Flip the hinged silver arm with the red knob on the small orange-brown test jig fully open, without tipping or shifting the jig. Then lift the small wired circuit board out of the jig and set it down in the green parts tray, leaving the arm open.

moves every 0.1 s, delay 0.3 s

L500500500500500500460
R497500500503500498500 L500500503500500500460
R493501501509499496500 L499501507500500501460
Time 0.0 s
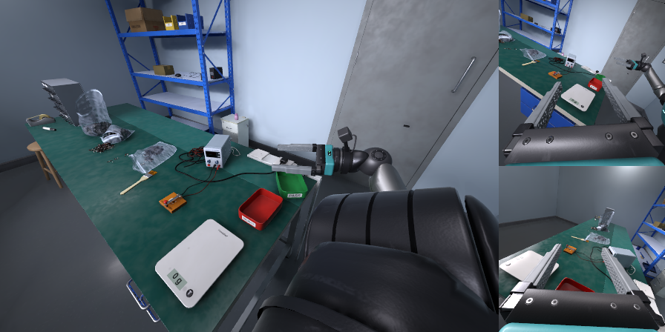C534 R521564355406512530528484595080e577582275 L432569254525507596588457480080e450572138

R487502502517498492500 L498502515499500502460
R481503503525497488500 L498504524498499503460
R474503504533495484500 L498505530498499504460
R469504505540492480460 L498505533499499504500
R466505505544490478460 L498505533499499504500
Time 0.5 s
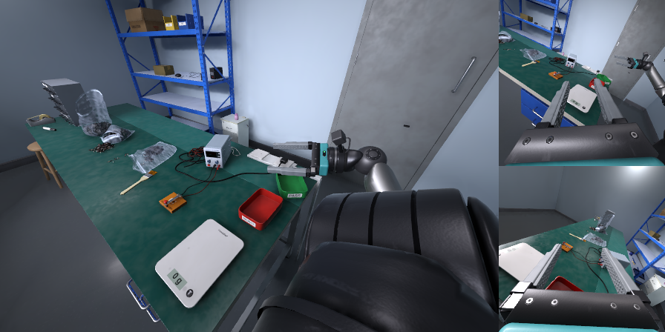C534 R517565356406515531524465590080e576583276 L432570259525509596589458481043e446572140

R466505505545490478460 L498504533498499505500e475508528
R467505504544489478460 L498504533498499505500e480512531
R467504505544487477465 L498504534498500504500e484514534
R467504505544485477500 L498505534498500504500
R468505505543484477500 L498505533498499504500
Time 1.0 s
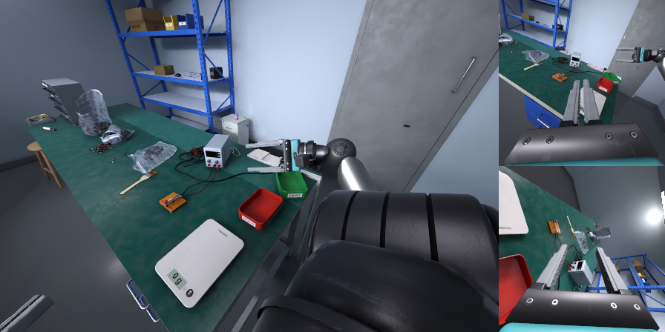C534 R500567359409527532488409540052e571585283 L431572277523513596592466483005e431573152

R469505504542484478500 L498505533499499504500
R469504504542482478500 L498505533499499505500e503520539
R469504504542481477500 L498505533498499505500e511523542
R471504505541480477500 L498505533498499504500e515522544
R472503504540479478500 L497505533498499504500e516518544
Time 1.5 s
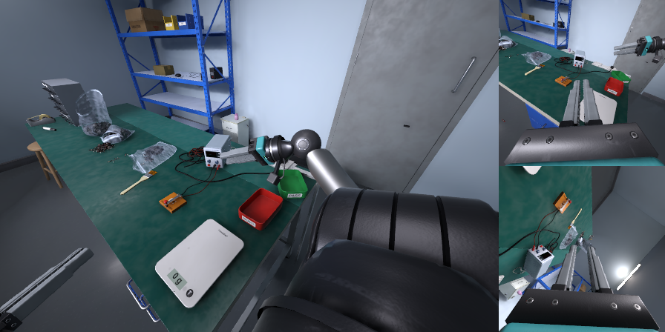C534 R482570361414539533450425458022e569581295 L430575295521518596595473484005e425582171

R472504504540478478500 L497505533498499505500e517515544
R472504504539477478500 L498505532498499505500e518511543
R473503504539476478500 L498505533498499504500e519508542
R475502503537476479500 L497504532499499504500e518504539
R478503503533477481500 L498504529499499504500e512499533
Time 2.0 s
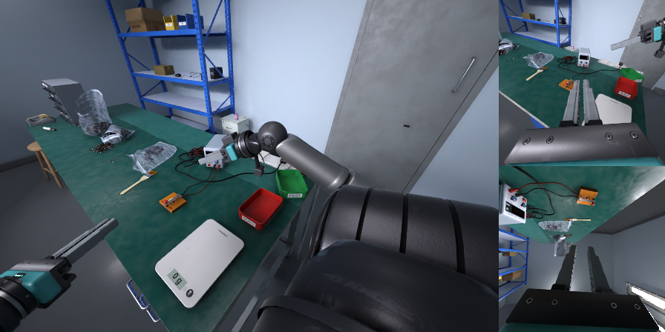C534 R464572364420550534466509406022e568565314 L429578315518523596597481487005e435593199

R480503504531477481500e483478519 L498504528498499504500
R479503504533476480500e476500514 L498505529498499504500
R477504503534474480500e471509512 L497505531499499504500
R477503502534472479500e470510510 L498505532499499504500
R477502502534470478500 L498504533498499504500
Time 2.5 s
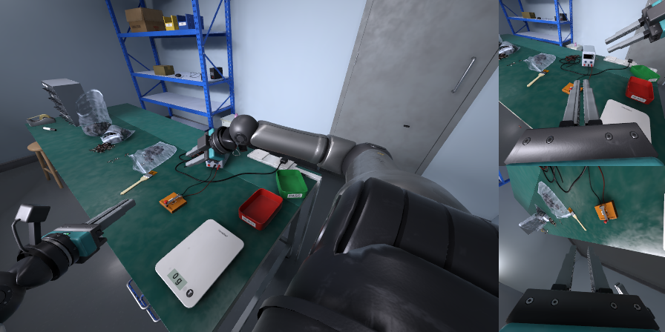C534 R453574366425557534515564425022e563550325 L428581330515527595598487488005e440593214

R477503503535469478500 L498504533498499504500
R478503503534468479500 L497504532498499504500
R478503502533468479500 L497504531499499504500
R479502503533467479500 L498504529499500504500
R479502503533467479500 L499504521499500503500
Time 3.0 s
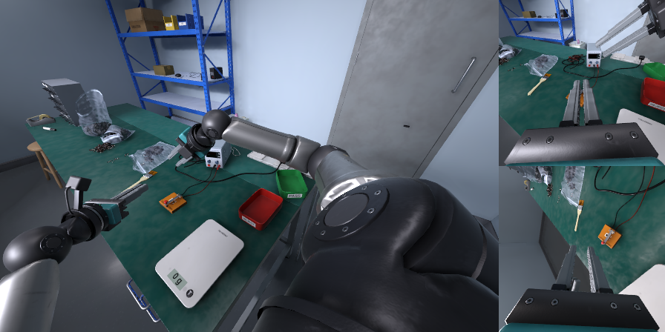C534 R441576368431564534567574496022e547554331 L427583348512530595599494490005e440586228

R480502503531467480500 L499502513499499502500
R483502502527470482500
R486502502522475485500
R490501501516482490500 L500500500
R494500501510489494500
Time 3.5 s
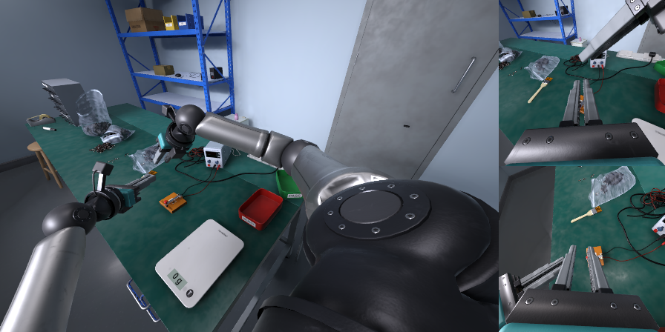C534 R429577369437570533565525571022e532553334 L427585359509533594600500490005e440579239

R497501501505495497500
R499500500
hold
hold
hold
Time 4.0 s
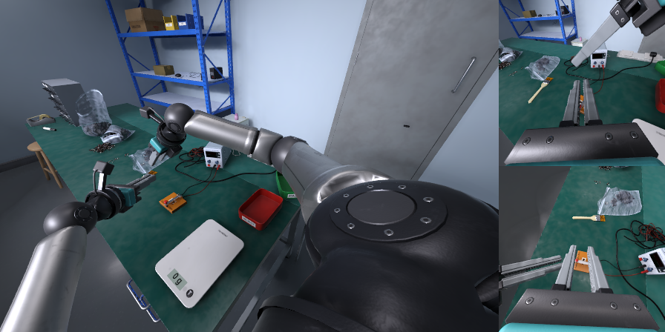C534 R425577370439572534548500588022e526551335 L427585359509533594600500490005e441578240

R500504500e501501501 L500504500e498504500
R500510500e501507501 L500510500e498510500
R500517500e500516500 L499517500e499517500
R500522500e500521500 L499522500e500520500
R500527500e500523499 L500527500e501522499
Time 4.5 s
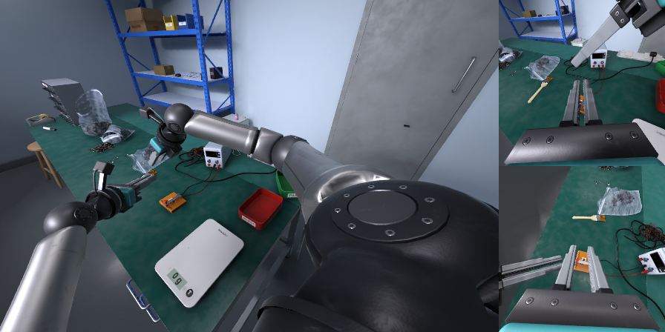C534 R426577370439572534548500588022e526550335 L427585359509533594600500490005e440578239

R500524500e500521500 L500524500e501521500
R500521500e500520500 L500521500e500521500
R500519500e500520500 L500519500e500520500
R500520500e499520500 L500520500e500520500
R500520500e499520500 L500520500e500520500
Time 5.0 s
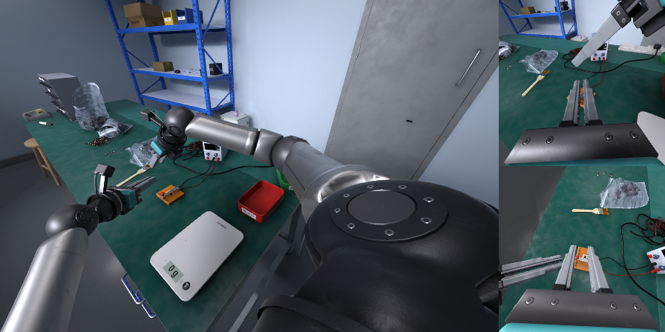C534 R426579370439572534548500588022e527550335 L427587359509533594600500490005e440578239

R500519500e499520500 L500519500e500520500
R500520500e499520500 L500520500e500520500
R500520500e500520500 L500520500e500520500
R500520500e500520500 L500520500e500520500
R500519500e500519500 L500519500e500520500
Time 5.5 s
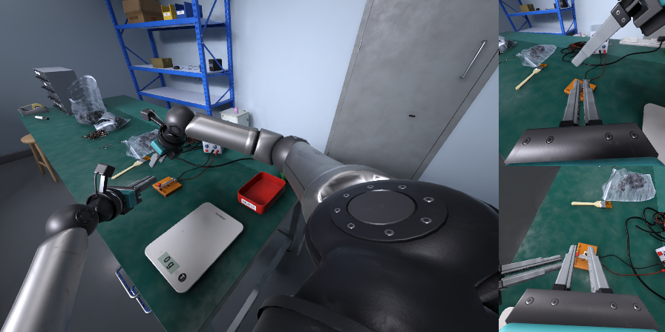C534 R426579370439572534548500588022e527549335 L427587359509533594600500490005e440577239

R500519500e499519500 L500519500e499520500
R500517500e499519500 L500517500e499520500
R500512500e499517501 L500512500e499517501
R500506500 L500505500e499509501
R500501500 L500501500
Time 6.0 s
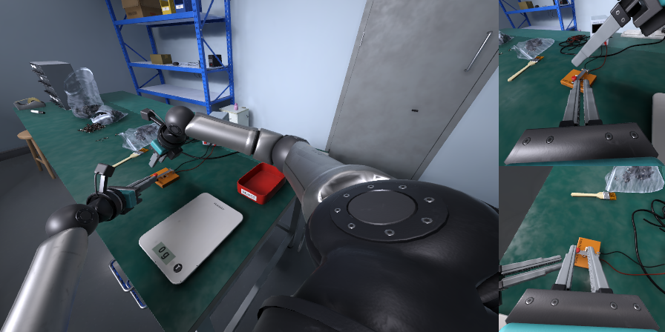C534 R426578370439572534548500588022e527550335 L427586359509533594600500490005e440578239

hold
hold
hold
R498503500 L501502502
R496505500 L501503506
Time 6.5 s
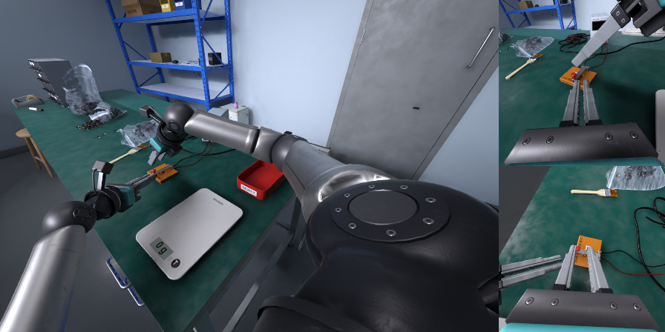C534 R426577370439572534548500588022e526550335 L427585359509533594600500490005e440578239

R494509500 L502505511
R492512500500499500500 L502507514
R491513500 L503508515
R492512500 L502509513
R495510500 L501510509
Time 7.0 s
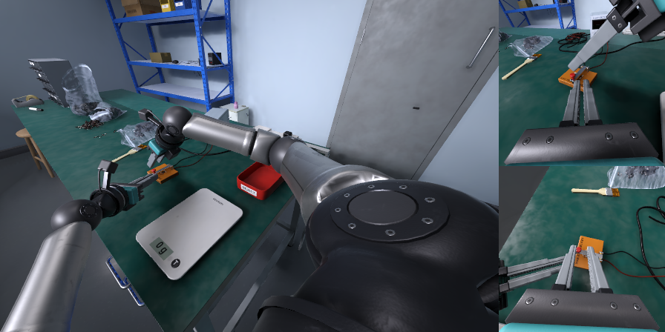C534 R423580370439572533548500588022e524551335 L427587363509533594600500490005e441575243

R496508500 L500510505
R498507501 L500510502
R498507501 L500510501e498498501
R499506501 L500511501e496498500
R499504501 L499512499e496499500
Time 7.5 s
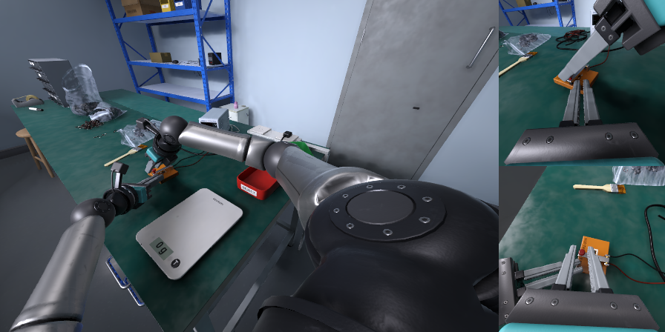C534 R420585370439572533547500588022e522553334 L428591368509532594600500490005e443572247

hold
hold
R499501500500500499489
hold
hold
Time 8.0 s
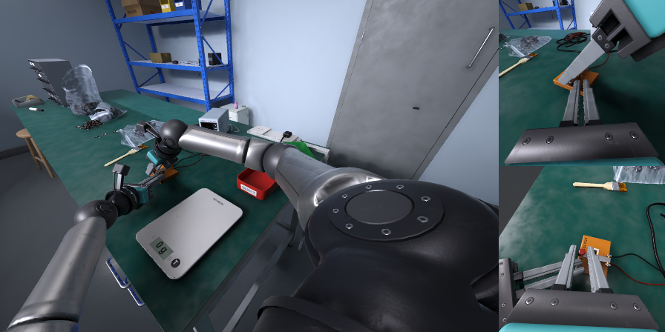C534 R420587371439572533547500588022e521554334 L428591369509530595600500490005e441571247

R499501500500500501496
hold
hold
hold
hold
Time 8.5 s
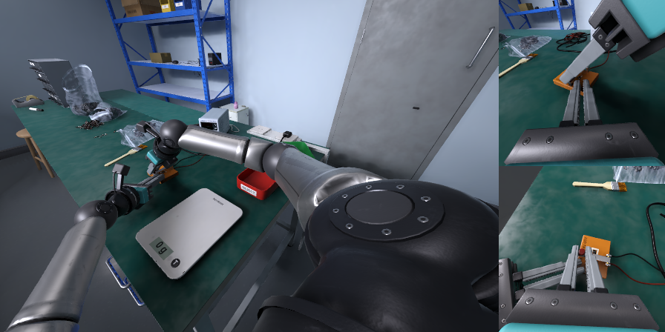C534 R420587371439572534548500588013e521554334 L428591369509530595600500490005e441571247

R499499500497502501500 L500513498
R500498501494506502500 L500514498
R501496501492509504500 L500515498
R501493502490512506500
R502493503489513506500
R501495502489513506500
R501495503489513506500
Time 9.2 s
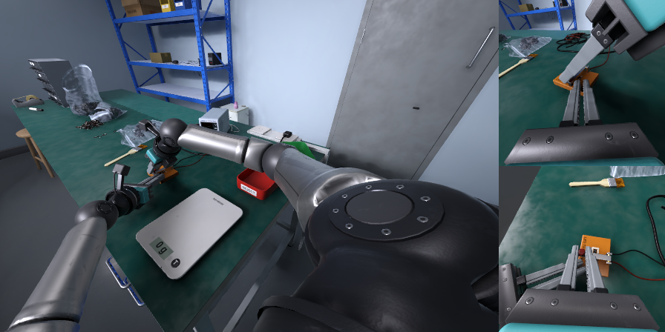C534 R420586371439572533554507584013e521554334 L428591369509529595600500490005e442571247

R502495503489513506500
R502495504489513506500
R502495504489513506500
R503495504489513505500
R503495505490513505500
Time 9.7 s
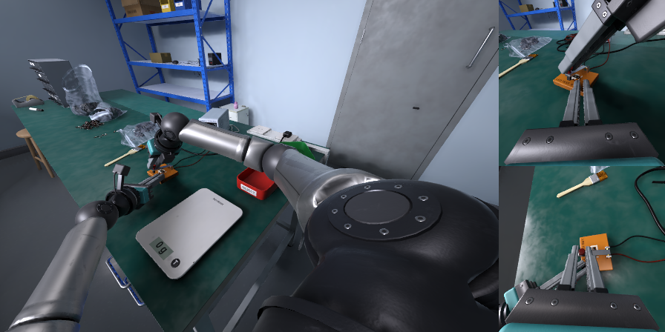C534 R421583372439572533570530565013e521555334 L428591369509529595600500490005e442571247

R503496505490513506500
R503496505489513506500
R504496506489513506500
R504496506489513505500
R505497507489513505500
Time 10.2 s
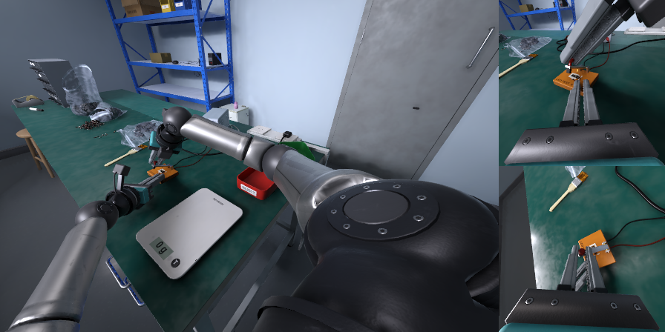C534 R423580374439572533578550536013e521555333 L428591369509529595600500490005e442571247

R505497507489513505500
R505498508490513505500
R505498508490512505500
R506499509489513506500
R507500510489513506500
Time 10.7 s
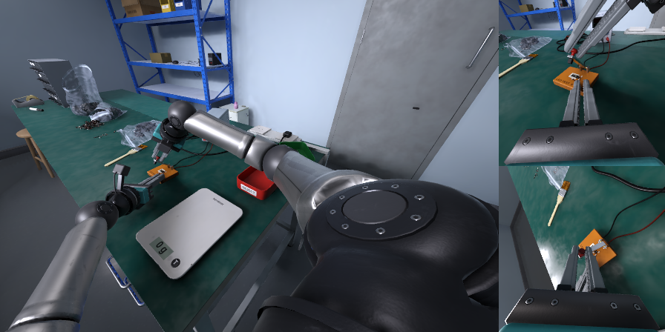C534 R425577377439572533578562509013e521555333 L428591369509529595600500490005e442571247

R507501510489513505500
R508502510489513505500
R508503510489513505500
R508504511489512505500
R507505510490511504500
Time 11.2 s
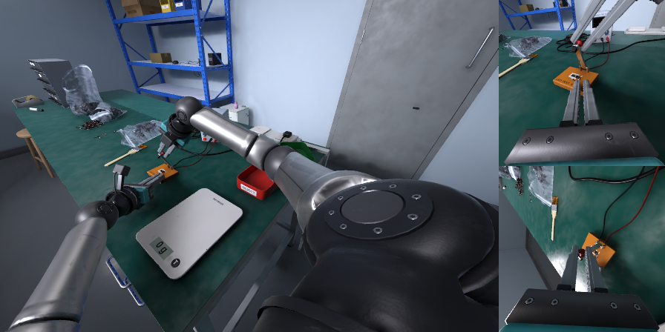C534 R429576382439572533567570475013e522556333 L428591369509529595600500490005e442571247

R506506509491510504500
R505505506493508503500
R503505504495506502500
hold
hold
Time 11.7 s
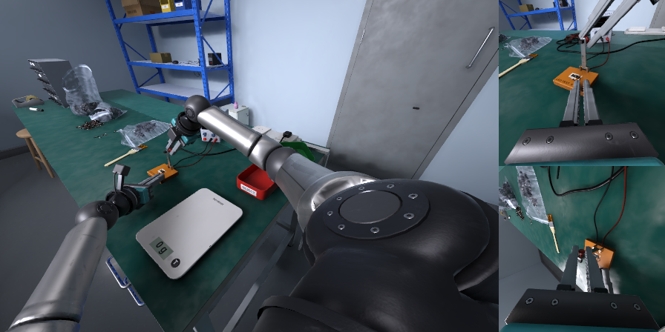C534 R432576386438572533554569451013e523557333 L428591369509529595600500490005e442571247

hold
R501502502500500499514
R501501501
hold
R499499500
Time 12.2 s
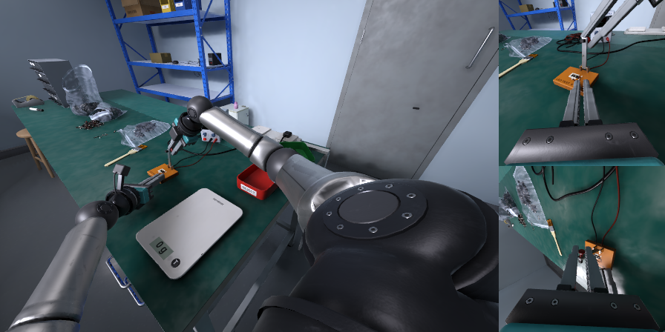C534 R433577387438571533549568445014e523557333 L428591369509529595600500490005e442571247

R501497500501498499500 L499512497
R504495498504495497500 L499508497
R507492495508492495500 L499500495
R508491492512489494500 L499491491497501500500
R505495489515485492500 L499480484
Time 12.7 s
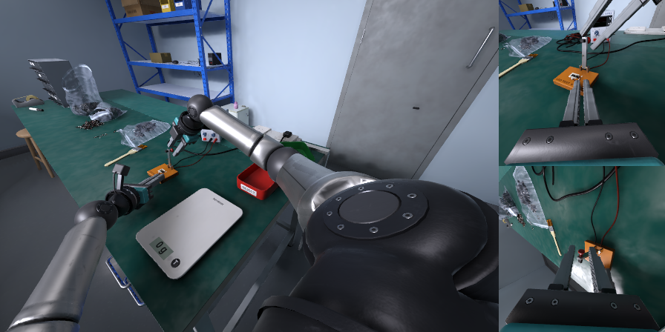C534 R435576387439572533552568449027e524556333 L428591368509530595600500490005e441571247

R500500486517483490500 L499473475
R495505485518482489500 L498471468
R494507485518482489500 L497471465
R494507486518482490500 L497472465e503517482
R494507486518482490500 L497474466e510516489
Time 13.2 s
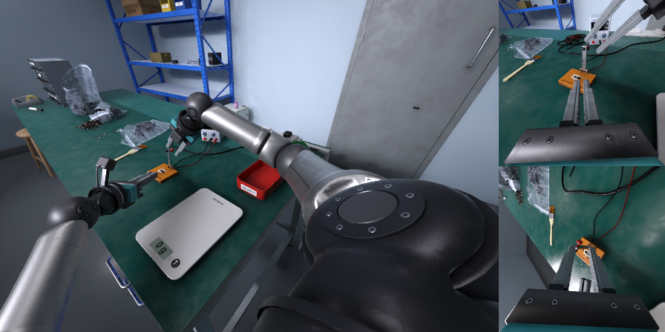C534 R436574380441572537573567485027e529555334 L427581358510533594599500490005e437577238

R494508486518482489500 L498480475e510511494
R493509488518482489500 L498487484e508506498
R492509494518482490500 L500494493e506503501
R491510498518482490500
R489511501518482489500
